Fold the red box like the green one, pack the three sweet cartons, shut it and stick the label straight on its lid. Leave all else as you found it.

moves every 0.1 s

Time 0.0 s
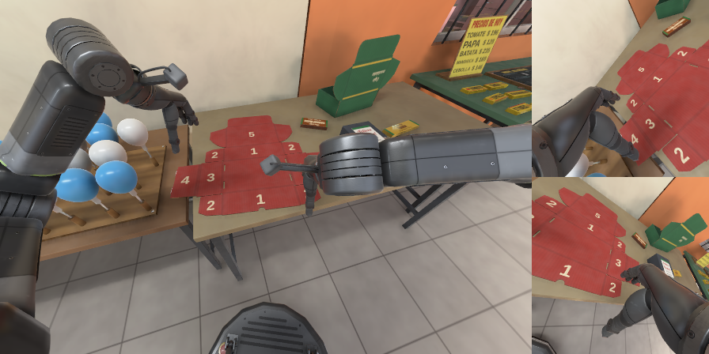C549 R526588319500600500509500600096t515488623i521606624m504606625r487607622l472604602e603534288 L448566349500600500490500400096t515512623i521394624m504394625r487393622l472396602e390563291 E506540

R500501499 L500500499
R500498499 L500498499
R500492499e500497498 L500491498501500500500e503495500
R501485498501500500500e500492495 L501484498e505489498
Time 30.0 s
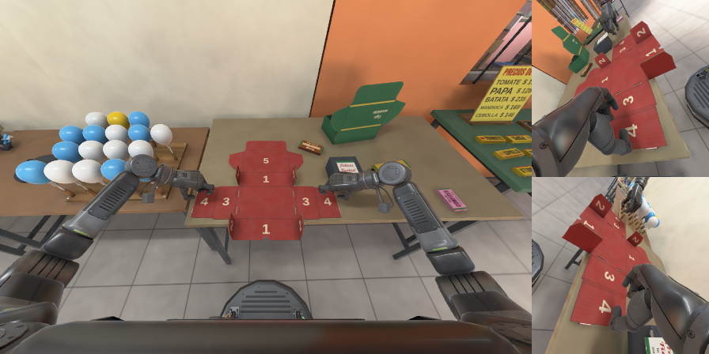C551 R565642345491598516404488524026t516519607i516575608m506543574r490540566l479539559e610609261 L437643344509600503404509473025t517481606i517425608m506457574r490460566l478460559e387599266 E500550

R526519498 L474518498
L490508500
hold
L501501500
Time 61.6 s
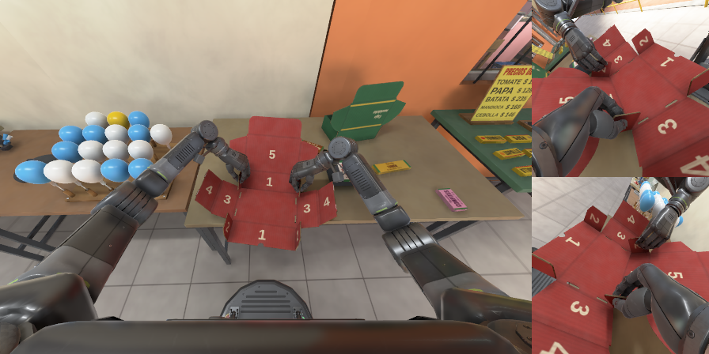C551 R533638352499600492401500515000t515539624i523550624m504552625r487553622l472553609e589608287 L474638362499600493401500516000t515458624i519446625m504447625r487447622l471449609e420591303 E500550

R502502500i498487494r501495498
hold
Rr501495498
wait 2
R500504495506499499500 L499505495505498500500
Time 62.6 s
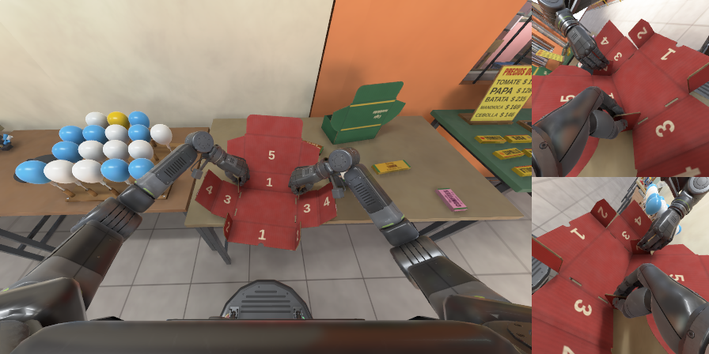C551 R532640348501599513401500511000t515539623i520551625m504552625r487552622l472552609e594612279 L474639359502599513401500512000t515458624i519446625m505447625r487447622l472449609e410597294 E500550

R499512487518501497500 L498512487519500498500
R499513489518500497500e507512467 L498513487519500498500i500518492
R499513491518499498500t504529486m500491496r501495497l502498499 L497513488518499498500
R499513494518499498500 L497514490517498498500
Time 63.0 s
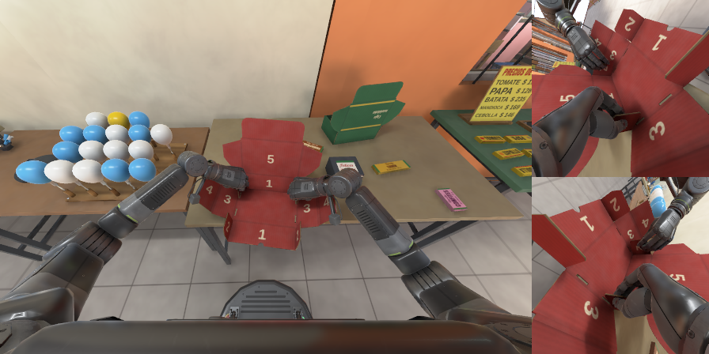C551 R532644345505592539401500511000t515539623i520551625m504551625r487551621l473551609e597617266 L474642354504591540401500512000t515458624i520446625m505447625r487447622l472449609e400602281 E500550

R499513498517498498500 L497513492516497498500
R500511503514497499500 L497512495513496498500
R500509508510496499500 L497510497510496499500
R500507512507495500500m502492496r501497499l501500500 L497509500507495500500
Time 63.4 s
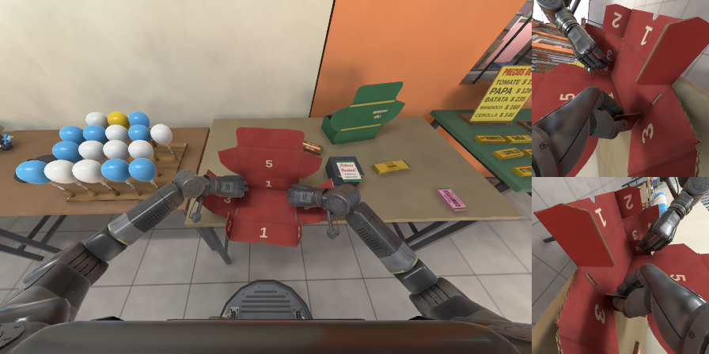C551 R531647346504582558400500506000t515539623i520551625m503551625r488551621l473551609e599618259 L473644352504581558400500507000t515459624i520447625m505447625r487447622l472449609e396605272 E500550

R500505515505495500500 L497507502504494499500
R500504515503495500500l499500500 L497506502502494499500
R499503513501495500500 L498506502501494500500
R500503510 L498506502500495500500
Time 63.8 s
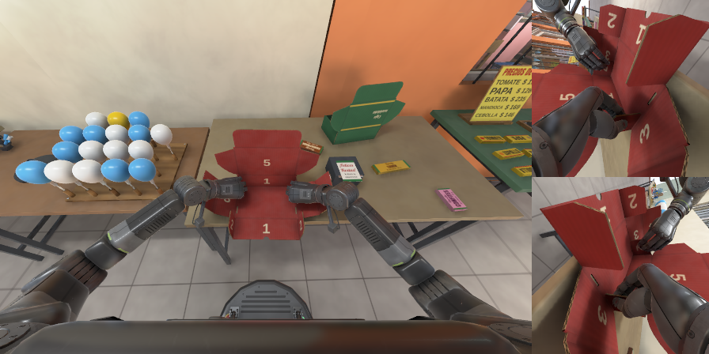C551 R530648351499579562400501498000t515539623i520552625m504551625r488551621l473551609e599616263 L472645353500578563400500499000t515459624i520447625m505447625r487447622l472449609e397608268 E500550

R500503507500498501500
L498506501
L499506501499499500500
R500503501
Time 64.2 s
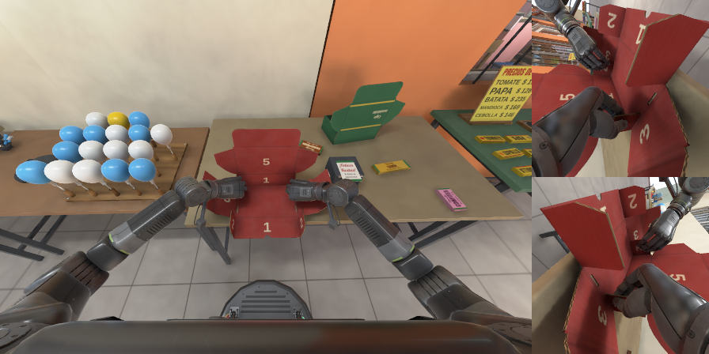C551 R530648353498578562400500496000t515539623i520552625m504551625r488551621l472551609e599616265 L472645354498578563400500497000t515459624i520447625m505447625r487447622l472449609e397608268 E500550

hold
hold
R500502500 L498508500
R500501499t502522491i500489495m501494497 L498509500
Rt501508498i500496499m500498499r500499500
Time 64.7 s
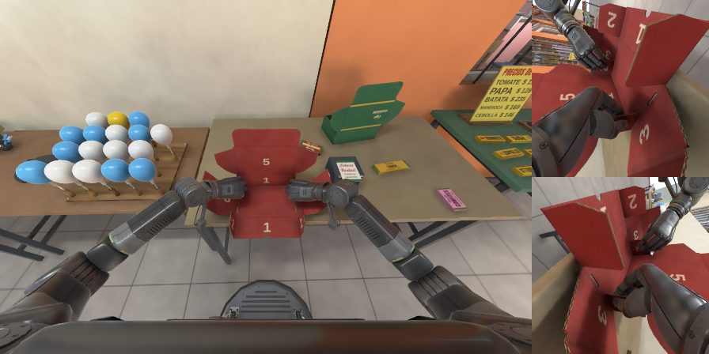C551 R530648353498579562400500496000t515539624i520552625m504552625r488551621l472551609e600616264 L472645354498578563400500497000t515459624i520447625m505447625r487447622l471449609e397608268 E500550

R500501500500500500500t500499500i500501500m500501500r500501500l500501500
Rt500499500r500501500l500502500
Rt500499499i500502499m500502499r500502500l500502500
Rt500498500i500502500m500502500r500503500l500503500
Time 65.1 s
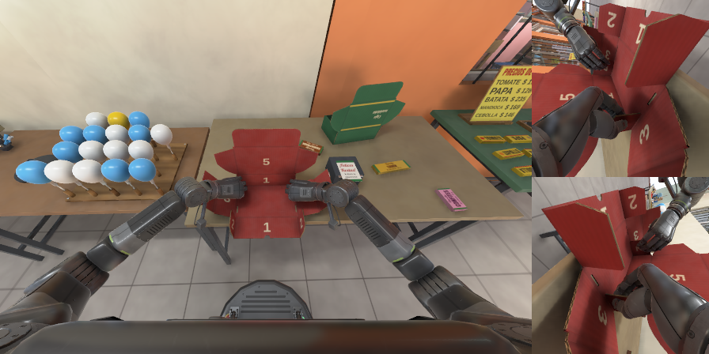C551 R530648353498578562400500496002t515537624i520554625m504554625r488553621l473553609e600616264 L472645354498578563400500497000t515459624i520447625m505447625r487447622l471449609e397608268 E500550

Rt500495500i500506500m500507500r500507500l500506500
Rt500491500i500510500m500511500r500511500l499509500
R500501501t500494500i501508500m500509500l500511500 Li500517492r500504498l502502500
hold
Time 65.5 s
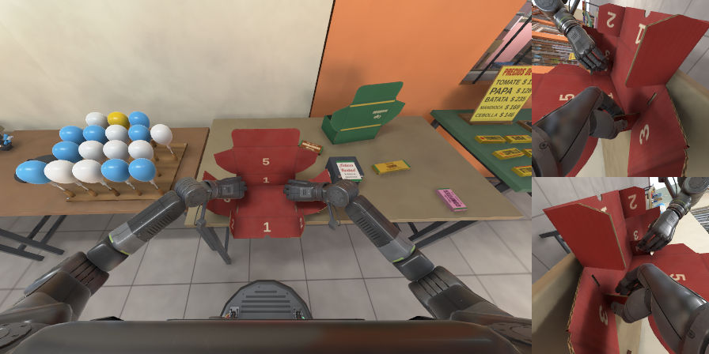C551 R530648353498579562400500496019t515530624i520564625m504564625r488564621l472564609e600616264 L472645353498578563400500497000t514459624i517447625m504447625r487447621l471449609e397608268 E500550

Rl500505500 Li501519491
R500498503497500500500 Li503521490r501503499
R501495504495501500500
R501494505494501500500 Li500517492l502502499
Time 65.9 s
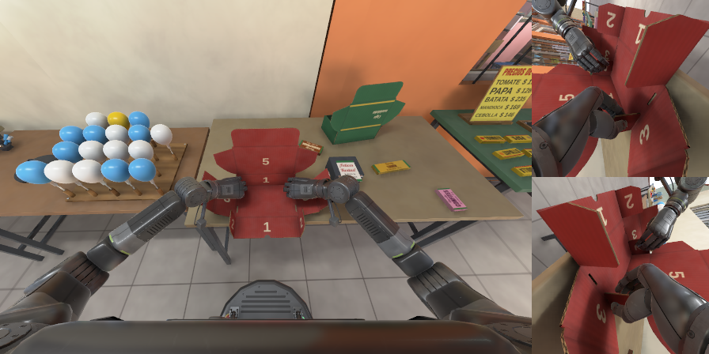C551 R531646353498581558400500497020t515529624i521564625m504565625r488565621l472567609e599615266 L472645354498578563400500497000t514459624i520447625m505447625r487447621l472449610e397608268 E500550

R501495505494501500500
R500497504496500500500r499501500
hold
hold
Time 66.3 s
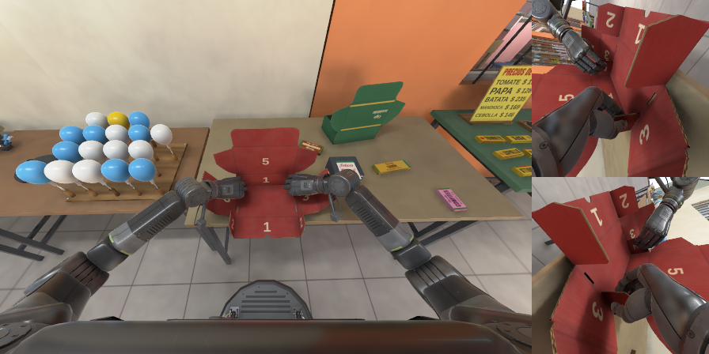C551 R531645354498584554400500497020t515529624i521564625m504565625r487565621l472567609e599614269 L472645353498578563400500497000t514459624i519447625m505447625r487447621l472449609e397608268 E500550

Rt500501500i500499500m500498500r500497500l500498500 Li501518491
Rt500503500i500496500m500495500r500495500l500495500
hold
Rt500503500i500496500m500495500r500495500l500496500
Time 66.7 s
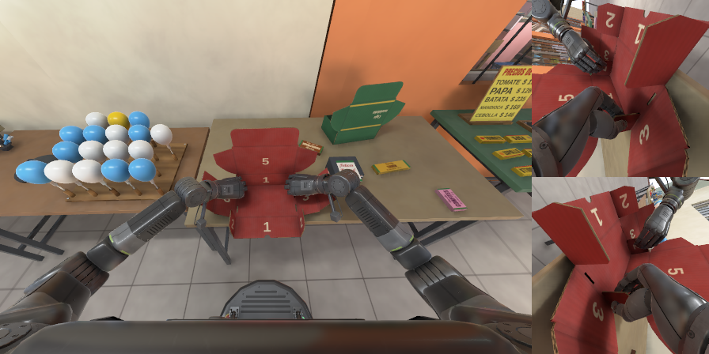C551 R531645354498584554400500497014t515532624i521561625m504560625r487561621l472562609e599614269 L472645353498578563400500497000t514459624i518447625m505447625r487447621l472449609e397608268 E500550

Rt500503500i500496500m500495500r500495500l500496500
Ri500496500m500495500r500495500l500496500
Rt500503500i500496500m500495500r500495500l500496500
Rt500503501i500496501m500499500r500495500l500496500
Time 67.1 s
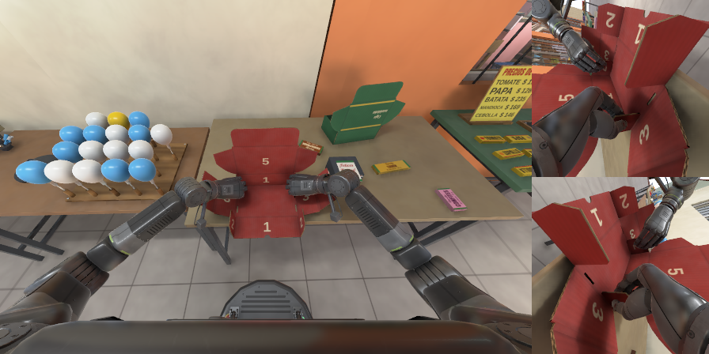C551 R531645354498584554400500497006t515535624i521556625m504555626r487555622l472558609e599614269 L472645353498578563400500497000t514459624i518447625m505447625r487447621l471449609e397608268 E500550

Rt500503500i500495500r500495500l500496500
Rt500504500i500494499m500501499r501500500l500496500
Rt500505500i500498499r501501499 Lt503473487i501519491l501503499
R501504501
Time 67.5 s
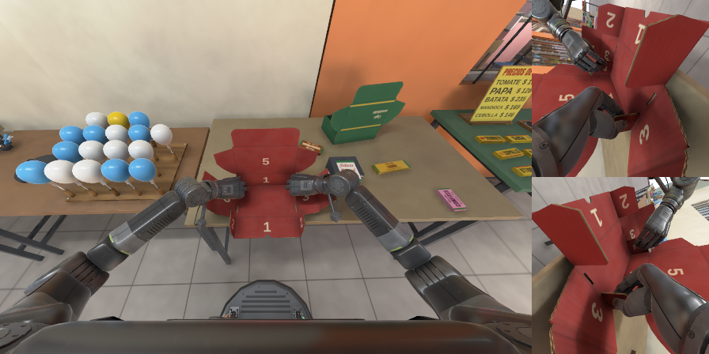C551 R531645354498584554400500497002t515539625i521554626m504556625r488555622l472554609e599614269 L472645354498578563400500497000t514459624i521447625m505447625r487447622l471449609e397608268 E500550

R501506500t500504499i500495499m500499500r500499499l500497500 Li500517492
R500505500t501515493i499487495m500495498r500498499l500499500 L498509500i498513494l502502499
Rt503526487i498481492m501492497r500497499l501498500 Li496510495
Rt504529485i498480491m501493497r500497499l502498499
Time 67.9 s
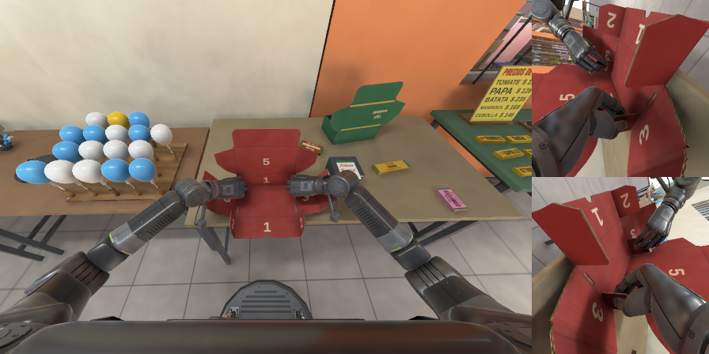C551 R531646355498584555400500497000t515541624i523553626m504553624r488553621l472553609e599614269 L472645354498578563400500497000t514459624i521447625m505447625r487447622l471448609e397608268 E500550

Rt504529485 Lt504473487i498514494l503503499
Rm500494497r501497499 Li499516493
R500504501 L499505500
R499505501i499480491 L500503500t503479491i498511495m500507496r500502499l502502499
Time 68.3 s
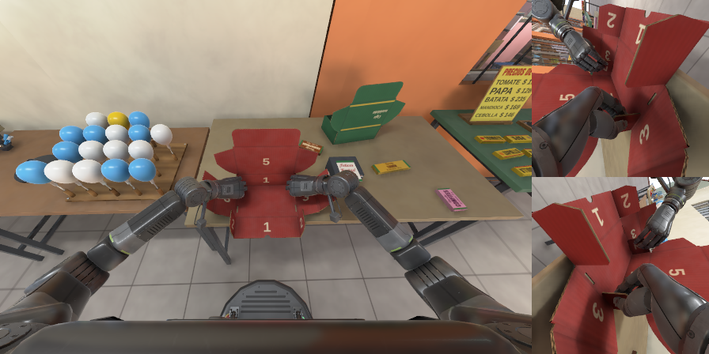C551 R531646354498584554400500497000t515541623i520553626m504553624r488553621l472552609e599614269 L472645354498578563400500497000t515459624i524447625m505447625r487447622l472449609e397608268 E500550

L500503500t500493498i498504499m500502499r500501500l500501500
R500505501 L500503500t499500500i499499500m500499500r500499500l499499500
Lt499501500i499499500m500499500r500498500l500498500
Lt500501500i499498500m500498500r500498500l499498500
Lt500502500i500498500m500498500r500497500l500497500
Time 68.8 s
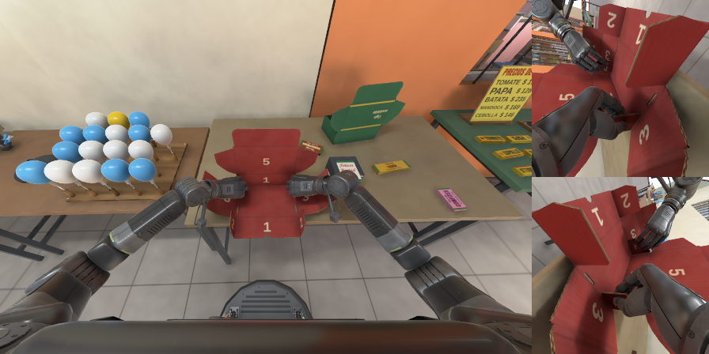C551 R531646354498584555400500497000t515541623i522553626m504553624r488553621l472552609e599614269 L472645353498578562400500497002t514462624i522445625m504445625r487445622l471447610e397608268 E500550

Lt500505500i500494500m500494500r500493500l501496500
Lt501510500i500490500m500490500r500489500l501488500
Li499492500
Li499495500l500494500
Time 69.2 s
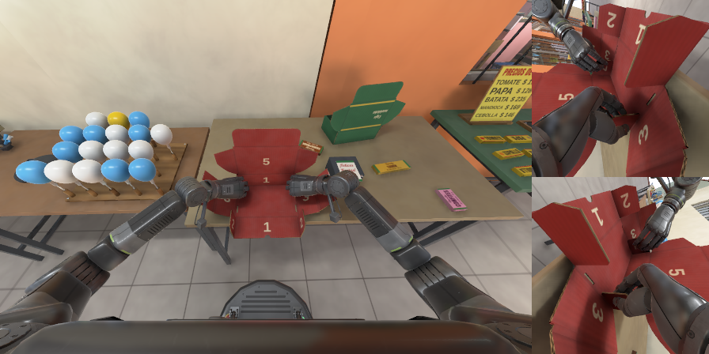C551 R531646354498584555400500497000t515541623i522553626m504553624r488553621l472552609e599614269 L472646353498578562400500497019t515470624i522436625m504436625r487435622l472436610e397608268 E500550

Ll501495500
Lt500501500
Rt505529486r500498499 L500498500t500501500i499499500m500499500
L500485498t500501500
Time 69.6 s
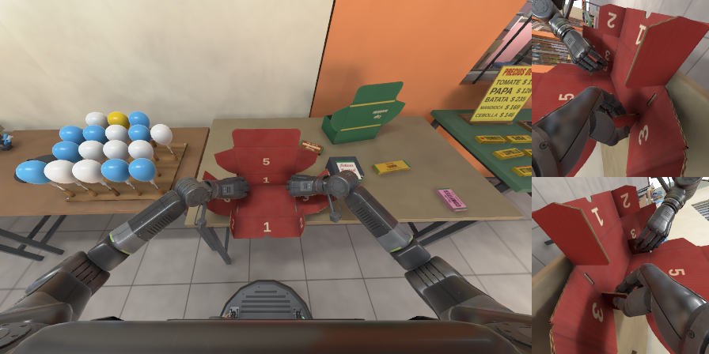C551 R531646354498584555400500497000t515541624i522553626m504553624r488553621l472552609e599614269 L472645353498578562400500497023t515472624i521434625m504434625r487434622l473432610e397608268 E500550

L500471496t500502500i500499500m500499500r500499500l500499500
L500464494
L500464490i500499500m500499500r500498500l500498500
L500471480
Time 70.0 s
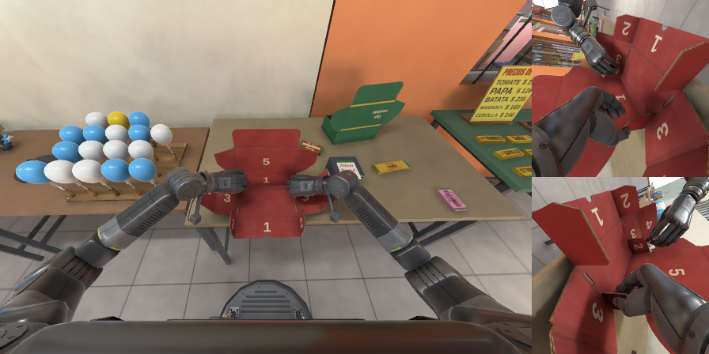C551 R531646354498584555400500497000t515541624i522552626m504553624r488553621l472552609e599614269 L472631350498578562400500497025t515474624i521433625m504433625r487432622l473431610e394605270 E500550

L500480469501500500500t500501500i500499500m500499500
L499492460
L499501455501501500500t500501500i500499500m500499500l500499500
L499505454501501500500
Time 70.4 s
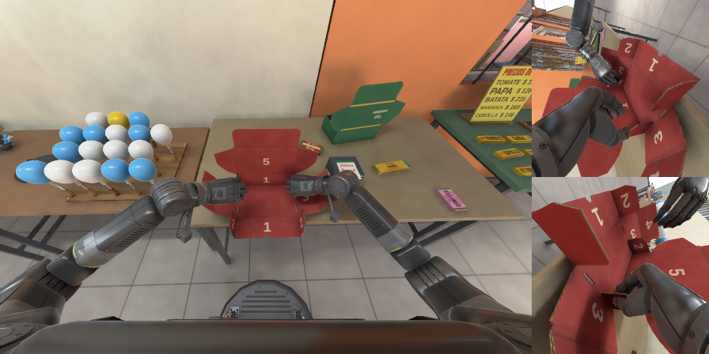C551 R531646354498584555400500497000t515541624i522552626m504553624r488553621l472552609e599614269 L472626334498577563400500497027t515474624i521432625m504432625r487431622l473430610e388603261 E500550

L499505458501500500500
L500504474501500500500
L500502492
Rt506529485i498480490m500495498
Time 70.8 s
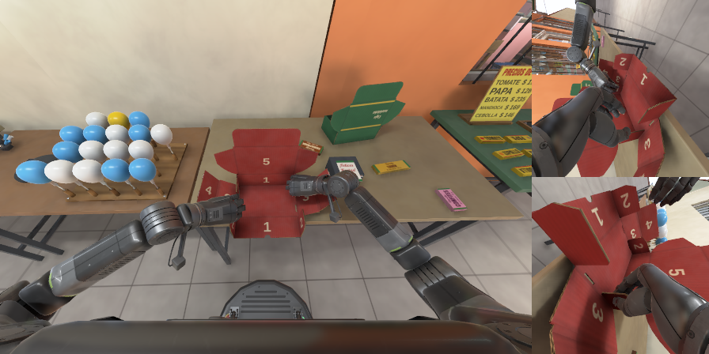C551 R531646355498584555400500497000t515541624i522552626m504553624r488553621l472552609e599614269 L472626322498576565400500497028t515475624i521432625m504432625r487431622l472429610e384602252 E500550

hold
L501503500t500499500i500501500r500501500l500501500
L501509500501500500500m500501500
L500516500502500500500t500498500i500502500m500502500r500502500l500502500
